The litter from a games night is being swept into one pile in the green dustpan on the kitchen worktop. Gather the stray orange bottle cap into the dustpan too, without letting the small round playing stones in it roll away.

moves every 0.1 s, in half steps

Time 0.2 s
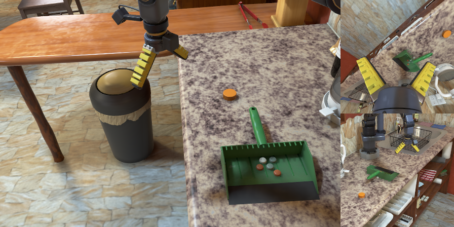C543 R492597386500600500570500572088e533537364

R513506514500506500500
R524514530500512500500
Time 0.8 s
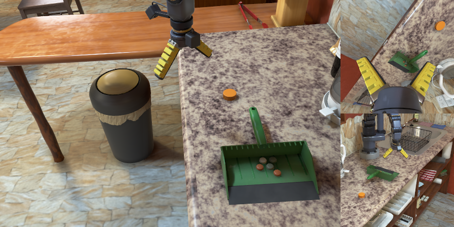C543 R505605402500600499584500555088e540538372

R561538573500532500492
R562542570500532500500
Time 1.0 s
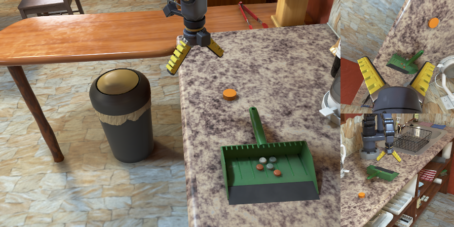C543 R512609409500600499590500544082e544539378

R561544569500530500486
R558550568500530500500
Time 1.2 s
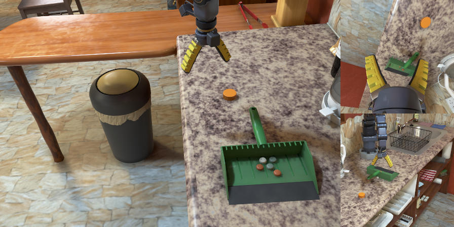C543 R519614417500600499594500534074e548542383

R557554566500532500491
R556558564502532499500
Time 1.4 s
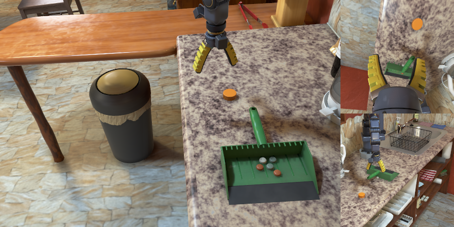C543 R525620424500600499598500522067e551547389

R552560562503532501494
R546562554501530502500
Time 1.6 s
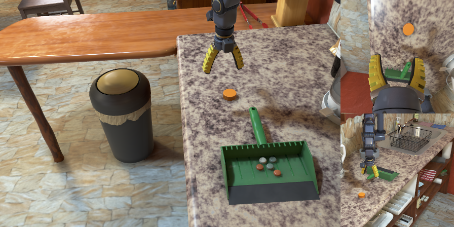C543 R531627430500600500599500510062e554552393

R538560545500528500500
R527550535500524500500
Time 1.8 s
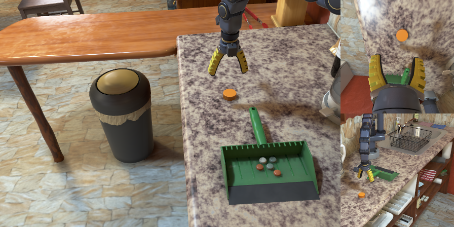C543 R534633435500600500600500500062e556558397

R519542521500518500500
R512524512501512502500
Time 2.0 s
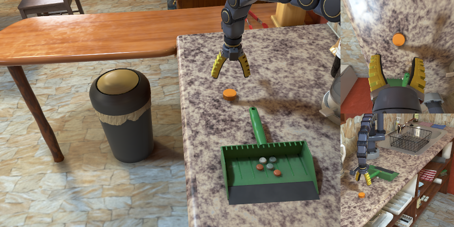C543 R536637437500600500600500494062e556563399

R506514506
hold
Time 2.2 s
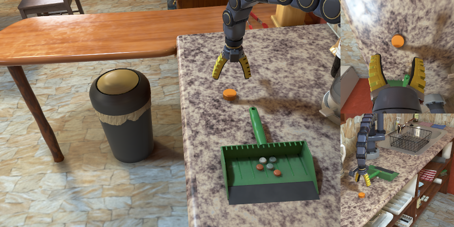C543 R537638437500600500600500493062e557564399

hold
R500502500
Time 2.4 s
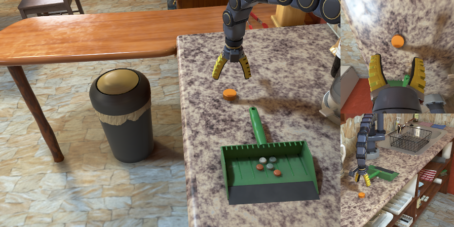C543 R537638437500600500600500493062e557564399

R500514504
R502530511
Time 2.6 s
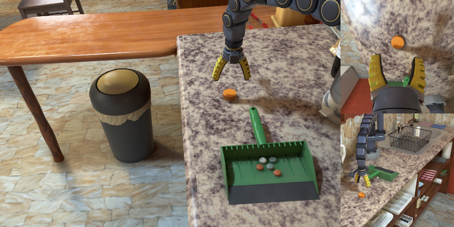C543 R537640438500600500600500493062e557565400

R501552513
R500570512500500500496
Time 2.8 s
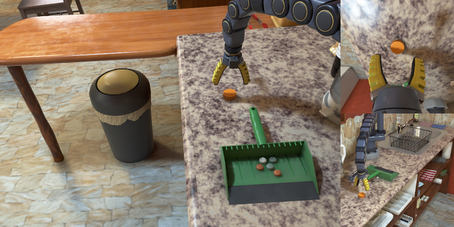C543 R537646439500600500600500493062e556571401

R502570508
R500554504500500500495
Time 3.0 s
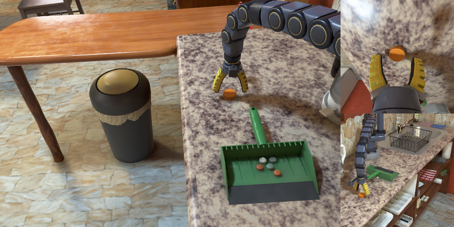C543 R537653440500600499600500493058e556578402

R500538500500500500500
R500522500
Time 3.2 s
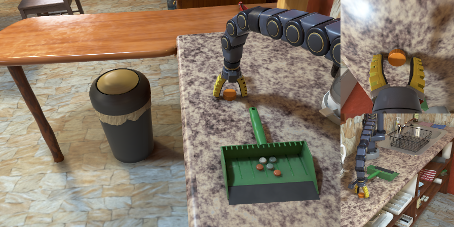C543 R537657440500600499600500493057e556583402

R501510502
hold
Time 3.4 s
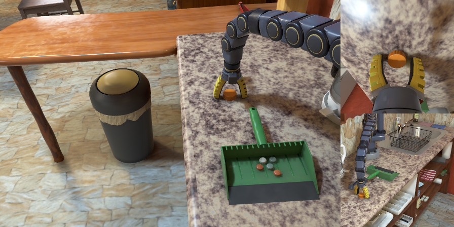C543 R537658440500600500600500493057e556584402

hold
R500500500500500500472
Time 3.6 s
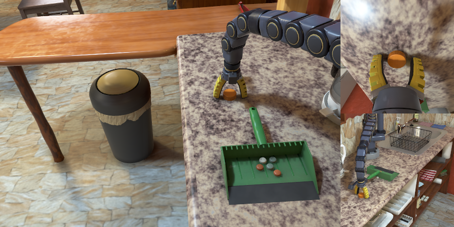C543 R537658440500600500600500493057e556584402

hold
hold
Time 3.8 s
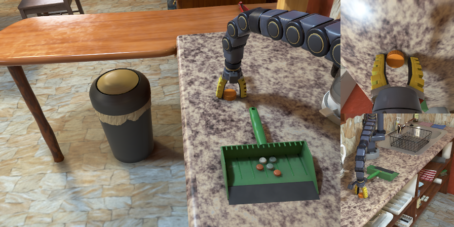C543 R538657440501600500600499493039e556583402

hold
hold
